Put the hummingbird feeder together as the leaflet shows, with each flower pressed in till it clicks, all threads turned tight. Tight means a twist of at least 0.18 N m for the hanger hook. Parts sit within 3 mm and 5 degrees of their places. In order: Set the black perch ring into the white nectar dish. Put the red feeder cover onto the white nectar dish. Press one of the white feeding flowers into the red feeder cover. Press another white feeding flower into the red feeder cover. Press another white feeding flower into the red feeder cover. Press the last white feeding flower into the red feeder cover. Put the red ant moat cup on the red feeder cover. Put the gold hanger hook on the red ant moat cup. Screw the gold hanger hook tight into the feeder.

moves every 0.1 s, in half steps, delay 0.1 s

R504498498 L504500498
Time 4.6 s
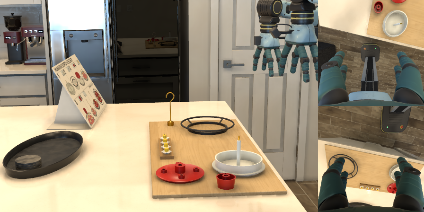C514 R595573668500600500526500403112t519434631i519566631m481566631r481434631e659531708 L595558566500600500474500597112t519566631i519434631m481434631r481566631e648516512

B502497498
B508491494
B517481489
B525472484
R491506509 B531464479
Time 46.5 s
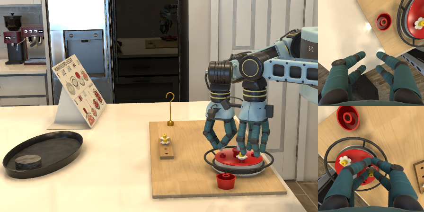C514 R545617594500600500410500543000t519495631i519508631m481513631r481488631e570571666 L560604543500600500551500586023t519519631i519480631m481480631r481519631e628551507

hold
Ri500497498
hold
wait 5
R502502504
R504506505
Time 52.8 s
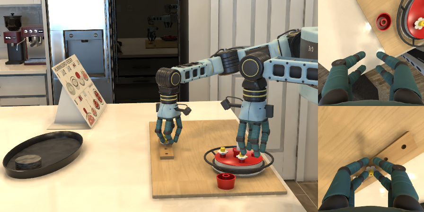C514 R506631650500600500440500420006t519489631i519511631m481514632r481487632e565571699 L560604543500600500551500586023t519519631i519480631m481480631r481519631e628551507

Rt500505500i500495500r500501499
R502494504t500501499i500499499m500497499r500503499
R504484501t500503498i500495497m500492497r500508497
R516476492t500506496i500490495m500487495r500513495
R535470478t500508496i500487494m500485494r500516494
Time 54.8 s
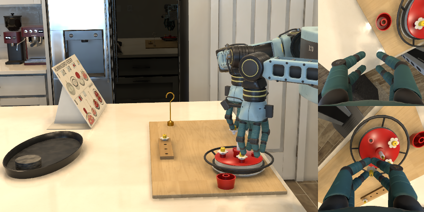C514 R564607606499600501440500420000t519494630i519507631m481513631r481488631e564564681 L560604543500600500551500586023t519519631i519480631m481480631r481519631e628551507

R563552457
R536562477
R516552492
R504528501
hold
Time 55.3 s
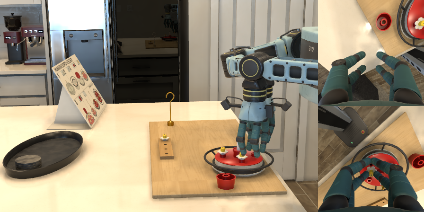C514 R576615596500600501440501420000t519494630i519507631m481513631r481488631e567568672 L560604543500600500551500586023t519519631i519480631m481480631r481519631e628551507

hold
hold
R502502501
R500506503
R500512503
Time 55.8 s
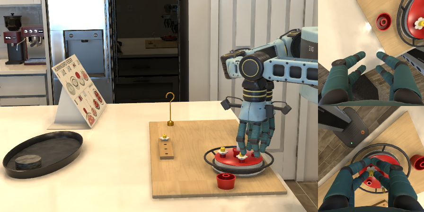C514 R576617596500600500440500420000t519494630i519507631m481513631r481488631e567568672 L560604543500600500551500586023t519519631i519480631m481480631r481519631e628551507

R501516506
R502518504
R502520504
R502520501
R502518501
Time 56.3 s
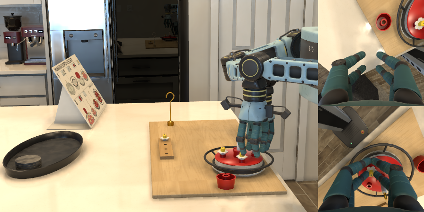C514 R576621597500600500440500420000t519494630i519507631m481513631r481488631e568570673 L560604543500600500551500586023t519519631i519480631m481480631r481519631e628551507

R502516501
R500518503
hold
R500516503
hold
hold
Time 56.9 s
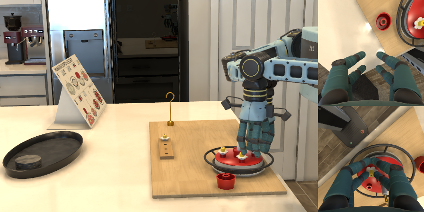C514 R576622597499600501440500420000t519494630i519507631m481513630r481488630e568571672 L561604543500600500551500586023t519519631i519480631m481480631r481519631e628551507

R500512503t500501500i500498499m500495500r500504500
R500508503t500495500i500504500m500499500r500499500
R500504503t500489501i500510501m500504501r500494501
R500500503t500488501i500512501m500506501r500493501
R500488503t500491500m500507501r500492501
R502472504t500496500m500508502r500492502
R503442502m500504501r500496501
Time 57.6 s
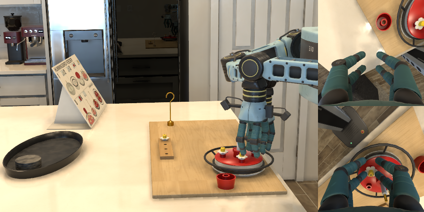C514 R576621597500600501440500420020t519481631i519518632m481518631r481482631e568571672 L560605543500600500551500586023t519519631i519480631m481480631r481519631e628551507

R503414502m500501500r500499500e493454493
R497390508r500501500e488426499
R488384516e487410508
R462412539r500501500e483420537
R436452562e481454560
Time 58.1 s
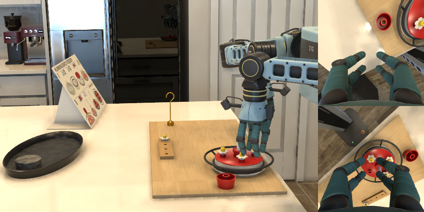C514 R575601598500600500440500420022t519481631i519519632m481520631r481480631e566559673 L560604543500600500551500586023t519519631i519480631m481480631r481519631e628551507

R416494580e483486582
R410518588
R407530588
R410536588
R410536588
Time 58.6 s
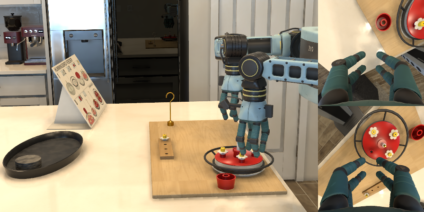C514 R556601615500600500440500420022t519481631i519519632m481520631r481480631e563555689 L560604543500600500551500586023t519519631i519480631m481480631r481519631e628551507

R410536588
R407536588
R408536587
R408536587
R410536588
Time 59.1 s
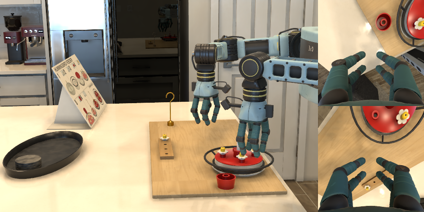C514 R535609634501600500440500420022t519481631i519519632m481520631r481480631e563559704 L560604543500600500551500586023t519519631i519480631m481480631r481519631e628551507

R410536588e508508530
R408536587e508510523
R408536587e505514511
R408536587e503512502
R411534586
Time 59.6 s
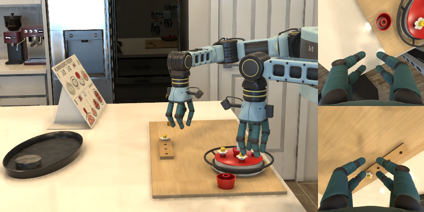C514 R514617653501600500440500420022t519481631i519519632m481520631r481480631e565562710 L560604543500600500551500586023t519519631i519480631m481480631r481519631e628551507

R416532580
R434526564
R453518545
R475508524
hold
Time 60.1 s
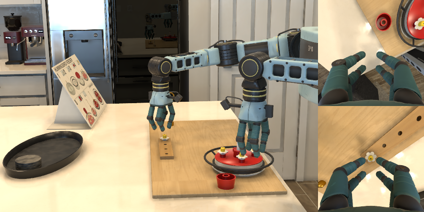C514 R499623668501600500440500420022t519481631i519519632m481520631r481480631e565563707 L560604543500600500551500586023t519519631i519480631m481480631r481519631e628551507

hold
hold
hold
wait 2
R503498500
hold
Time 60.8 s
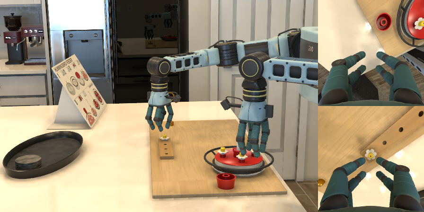C514 R498624668500600500440500420022t519481631i519519632m481520631r481480631e564563707 L560604543500600500551500586023t519519631i519480631m481480631r481519631e628551507

hold
hold
R503506502
R503514502
R503524502
R503530502
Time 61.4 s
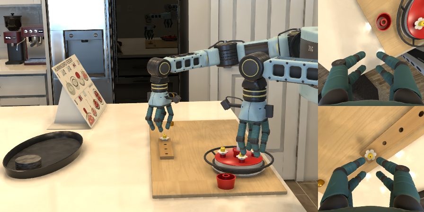C514 R498625668500600500440500420022t519481631i519519632m481520631r481480631e564564706 L560604543500600500551500586023t519519631i519480631m481480631r481519631e628551507

R503528502
R504524505t500505500i500494500m500495500r500506500
R502514504
Rt500505500i500494500
R503502502t500506500i500494500m500495500r500506500
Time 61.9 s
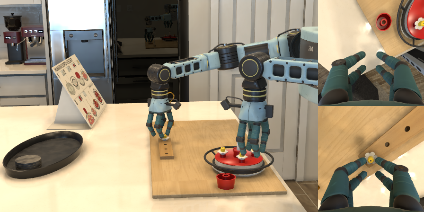C514 R498630668500600500440500420016t519484631i519516632m481517631r481484631e565566706 L560604543500600500551500586023t519519631i519480631m481480631r481519631e628551507

R503502502i500494499m500495500r500506500
Rt500500499i500499499m500495500r500506500
R503504502t500499499m500495500r500506500
Rm500495500r500506500
Rm500495500
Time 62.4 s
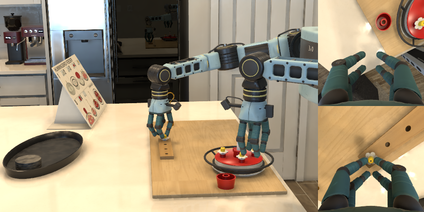C514 R498631668500600500440500420011t519486631i519514632m481511631r481491631e565567705 L560604543500600500551500586023t519519631i519480631m481480631r481519631e628551507

R503494502m500495500
R503484502t500503499i500495498m500496498r500505497
R502464501t500506497i500490496m500491495r500510494
R506450499t500509497i500485494m500487493r500514492
R528446478
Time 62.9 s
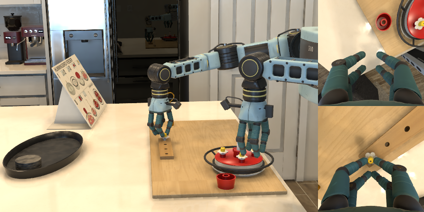C514 R498629668500600500440500420010t519486631i519512631m481507631r481495631e565566706 L560604543500600500551500586023t519519631i519480631m481480631r481519631e628551507

R555454454i500487495m500488494
R578468433t500508497e503490520
R590480419e503494512
R595490416
R597494412
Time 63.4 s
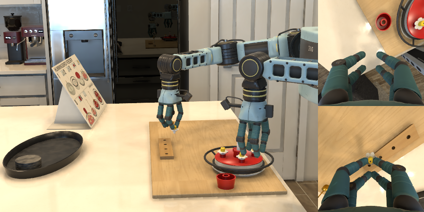C514 R509620658499600501440500420007t519487630i519511630m481507630r481495630e565563711 L560604543500600500551500586023t519519631i519480631m481480631r481519631e628551507

R599494411
R599494411
R600494412
R599494414
R597494412e493502451
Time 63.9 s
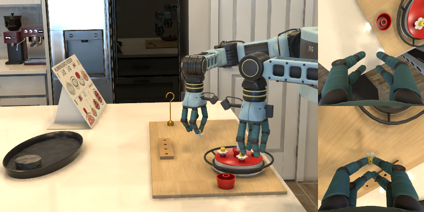C514 R530618638499600501440500420007t519487630i519511630m481507630r481495630e565564706 L560604543500600500551500586023t519519631i519480631m481480631r481519631e628551507

R596494414
R591494418
R584494427
R565494443
R546496464
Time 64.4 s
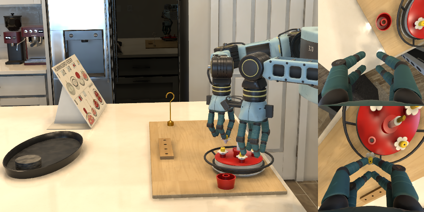C514 R550617619500600501440500420007t519487630i519511630m481507630r481495630e563565694 L560604543500600500551500586023t519519631i519480631m481480631r481519631e628551507

R526496481
hold
hold
hold
R500504503
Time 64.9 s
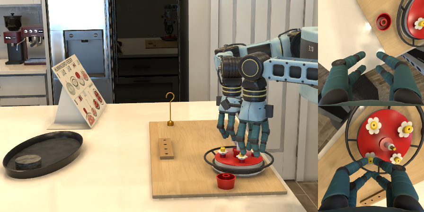C514 R556617614500600500440500420008t519487630i519512631m481507630r481495630e563565690 L560604543500600500551500586023t519519631i519480631m481480631r481519631e628551507

R500508503
R499512504
R499516504
R499518504
R500520503
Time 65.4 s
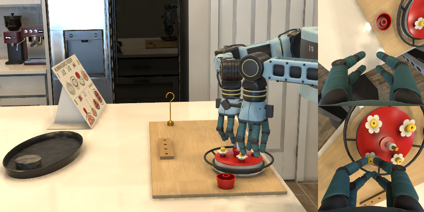C514 R555619614500600500440500420009t519487630i519512631m481507630r481495630e564566690 L560604543500600500551500586023t519519631i519480631m481480631r481519631e628551507

R502518504
R503518502
R503516502
R500518503
hold
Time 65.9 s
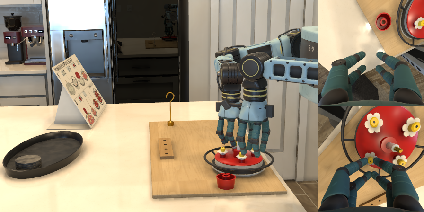C514 R555622614500600500440500420009t519487630i519512630m481507630r481495630e564568690 L561604543500600500551500586023t519519631i519480631m481480631r481519631e628551507

hold
hold
R500514503t500504499i500494498m500494497r500507497 L495504506500490500500t500511500i500489500m500489500r500512500
R502510504t500501500i500501500m500501500r500501500 L491510513500478500500t500516500i500485500m500485500r500516500
R502506504t500498500i500502500m500502500r500498500 L485520524500456500500i500486500
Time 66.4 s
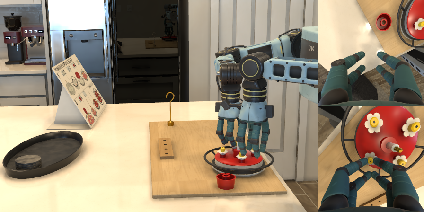C514 R555622614500600499440500420009t519487630i519512630m481507631r481495631e564568690 L560605543500600500548500588032t519524632i519476631m481476632r481524631e628551507

R500502503t500495500i500504500m500504500r500496500 L478528534500440500500e464480509
R502494501t500492501i500507501m500510500r500488500 L474534540500426500500
R502482504t500491501i500509501r500488500 L472536542499422502500
R502456504t500493501m500508500r500490500 L473536545499418502500
R501432513t500500501i500503501r500494500e494464505 L476538544499418502500
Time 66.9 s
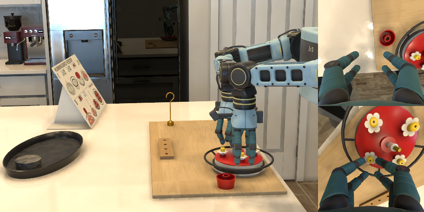C514 R555620614500600500440500420024t519479630i519519630m481516631r481485631e564568690 L555612551500600500501500600053t519535631i519465631m481466631r481535631e619548509

R491430540i500500501e494462533 L475538546502418501500
R481442575t500503500 L474538543502418501500
R471456602t500502500i500499500 L473536545502420501500
R467464614 L474534543499424502500
R465470618 L480528535499440502500
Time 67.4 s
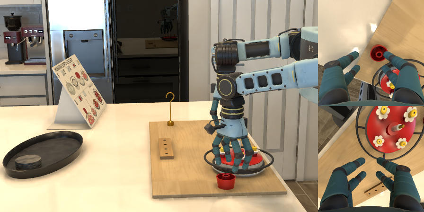C514 R551607627500600500440500420024t519480631i519520631m481519631r481481631e563562700 L548621560501600500443500582054t519535631i519465631m481466631r481535631e607545514

R466472616 L488520523499458502500
R467474614 L496510512502476501500
R470480607
R478498578
R489514546 L502498501
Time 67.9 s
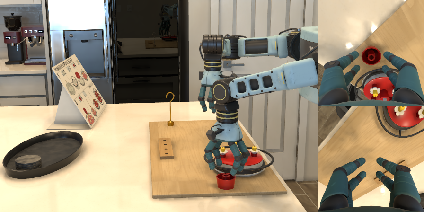C514 R544602651500600500440499420023t519481631i519520631m481519631r481481631e569560721 L546624564500600500424500564054t519535631i519465631m481466631r481535631e602546516

R496518519
hold
hold
hold
hold
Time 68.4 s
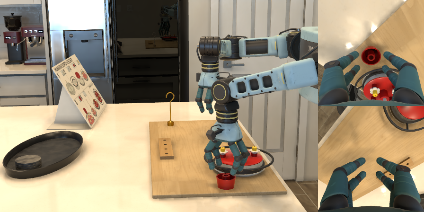C514 R543604655500600500440500420023t519481631i519520631m481519631r481481631e571561725 L546624564500600500424500565054t519535631i519465631m481466631r481535631e602546516

hold
L502506501
L502516501
L502530504
L502536504
L502534504e487502508
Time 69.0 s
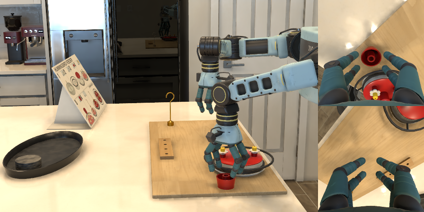C514 R543604655500600500440500420023t519481631i519520631m481519631r481481631e571561725 L546627564500600500424500565054t519535631i519465631m481466631r481535631e601547517

Re499494502 L503528502t500495500i500505500m500505500r500495500e488502506
hold
L502508501t500495500i500505500m500505500r500495500
L502504501t500494500i500505500m500506500r500495500
Lt500494500i500505500m500506500r500495500
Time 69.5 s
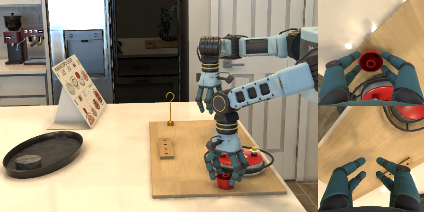C514 R543604655500600500440500420023t519481631i519520631m481519631r481481631e571560725 L546632564500600500424500565045t519531631i519469631m481469632r481531631e599547518

L503502500t500494500i500505500m500506500r500495500
L503502500t500498500i500501500m500502500r500499500
Lt500495499i500507499m500508498r500494499
Lt500492497i500513497m500514496r500488497
L502490501t500489497i500516496m500517495r500485496
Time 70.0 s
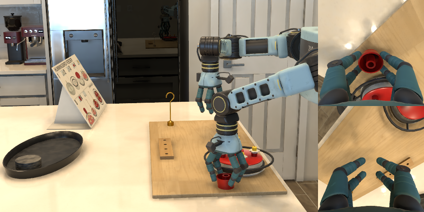C514 R543604655500600500440500420023t519481631i519520631m481519631r481481631e571560725 L546633564500600500424500565039t519527632i519472631m481472632r481528631e599548518

L502474501
L503442502
R503498502 L505416506
L511400525
L521400547
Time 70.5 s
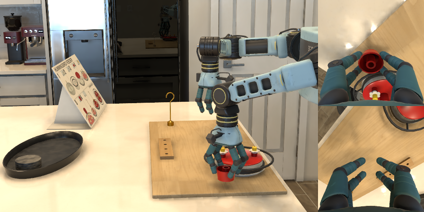C514 R542604655500600500440500420023t519481631i519520631m481519631r481481631e571560725 L546625564500600500424500565036t519526631i519473631m481474631r481526631e601546517

L532414575e480464520
L542432596e468460531
L547446610
L547452613
L546458607
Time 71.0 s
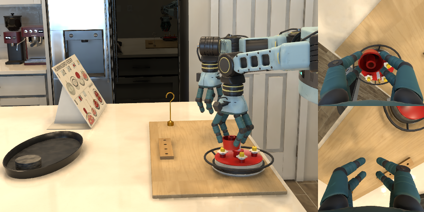C514 R543604655500600500440500420023t519481631i519520631m481519631r481481631e571560725 L552607580499600500424500565036t519526631i519473631m481474631r481526631e598538520

L544466596
L531488569
L520508541
L510514517
hold
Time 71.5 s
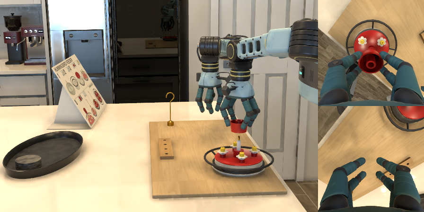C514 R543604655500600500440500420023t519481631i519520631m481519631r481481631e571560725 L560602598500600500424500565036t519526631i519473631m481474631r481526631e590533529

hold
hold
L502500501
L502502501
L502506501
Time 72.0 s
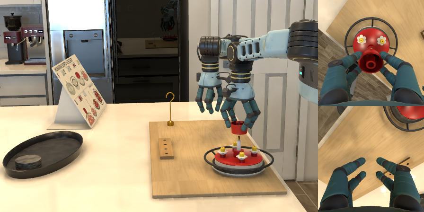C514 R543604655500600500440500420023t519481631i519520631m481519631r481481631e571560725 L560603599500600500424500565036t519526631i519473631m481474631r481526631e590533529

L502510501
L503518502
L503524502
L502530501e491502509
L502530501e490504510
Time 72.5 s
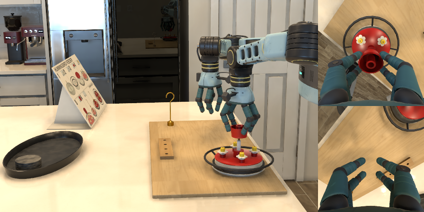C514 R543604655500600500440500420023t519481631i519520631m481519631r481481631e571560725 L560607599500600500424500565036t519526631i519473631m481474631r481526631e589534530

L502534501e490510507
L502536501
L503536500
L503532500
L503526500
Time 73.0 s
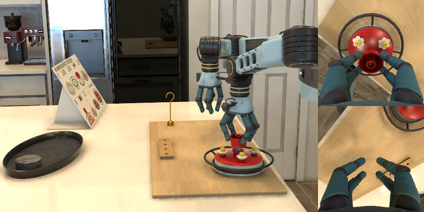C514 R543604655500600500440500420023t519481631i519520631m481519631r481481631e571560725 L560615599500600500424500565036t519526631i519473631m481474631r481526631e587536531

L503518500
hold
hold
hold
hold
R499502509500496503500t500493500i500507500m500507500r500493500 L502502501498500499500t500495499i500507498m500508498r500493499
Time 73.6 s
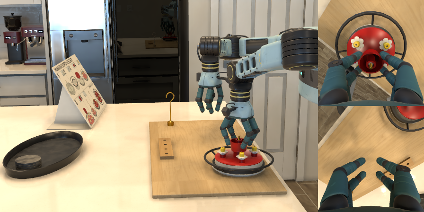C514 R543604655500600500440500420023t519481631i519520631m481519631r481481631e571560725 L560618599500600500424500565036t519526631i519474631m481474631r481526631e586538531

R495504524504490505500 Lt500501500i500499500m500499500r500501500
R490508545508482513500 L502500501t500502500i500498500m500498500r500502500
R483512564512476518500 L503498500t500504500i500496500m500496500r500504500
R480516576514472522500 Lt500506500i500495500m500494500r500506500
R478518582514470525500 L503494500i500495500r500506500
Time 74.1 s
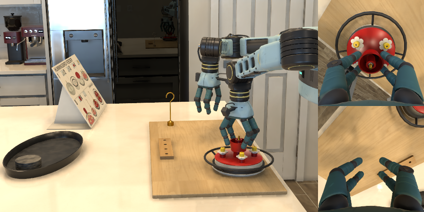C514 R540606662493600503448499415036t519474631i519526631m481526631r481474631e573560730 L560618599500600500424501565041t519528631i519471631m481471631r481529631e586538532

R478518585513468527500 L503484500i500497500m500497500r500503500
R478516585512468528500 L502470501t499501500
R478518585510468527500 L500444500500494500500
R477518587510468527500 L493420500500486500500t500495500i500505500m500505500r500495500
R477518587507468527500 L481408499500462500500t500495500
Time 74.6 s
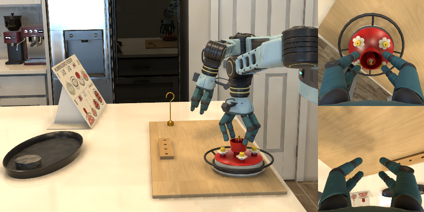C514 R535610680472596508470499405037t519474631i519527631m481526631r481474631e585560744 L560613599500600500423500564050t519533631i519467631m481467631r481533631e587536531

R477518587506468529500 L467408498500440500500t500495500i500505500m500505500e509460509
R477518587505468528500 L455410497500424500500t500495500i500505500m500505500r500495500e506458516
R477518587503468530500 L452410498500418500500t500495500i500505500m500505500r500495500
R477518587502468528500 L452410498500418500500t500495500i500505500m500505500r500495500
R477518587501468530500 L455410497500418500500t500495500i500505500m500505500r500495500
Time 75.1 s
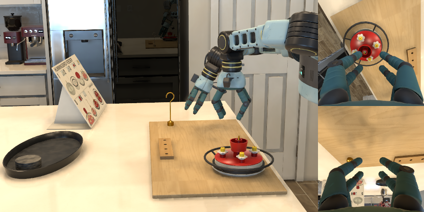C514 R528614699452587503494500400037t519474631i519527631m481526631r481474631e604559756 L552593599500600500403500526036t519526631i519474631m481474631r481527631e589528532

R477518587498468530500 L455412495499418502500t500495500i500505500m500505500r500495500
R477518587496470529500 L455412495499418502500t500495500i500505500m500505500r500495500
R478518585495470528500 L454412496499420502500t500495500i500505500m500505500r500496500
R479516581496472526500 L458418497500424500500t500495500i500505500m500505500r500496500
R483512564495476521500 L465434497500438500500t500495500i500505500m500505500r500496500e498468533
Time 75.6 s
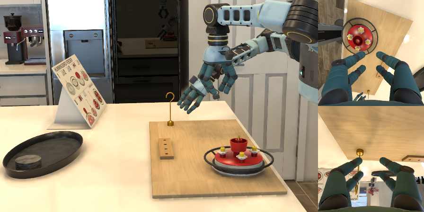C514 R522618718435575487519500402037t519474631i519527631m481526631r481474631e622556761 L542573598500600500407500464021t519518631i519481631m481480631r481520631e589520538

R487508545496484516500 L477454498500456500500t500495500i500505500m500505500r500496500
R492502524 L488474496499476502500t500495500i500505500m500505500r500496500
Lt500495500i500505500m500505500r500496500
Lt500495500i500505500m500505500r500496500
Lt500495500i500505500m500505500r500496500
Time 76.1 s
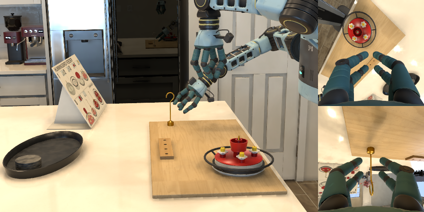C514 R519620728429567477530499405037t519474631i519527631m481526631r481474631e626554762 L536563598500600500423500436007t519511631i519487631m481487631r481515631e589516543

Lt500495500i500505500m500505500r500496500
Li500505500m500505500r500496500
Lt500499500i500503500m500503500r500500501
R502498497 L505500496t500496498i500506497m500506497r500495498
Lt500495498i500506497m500505498r500495498
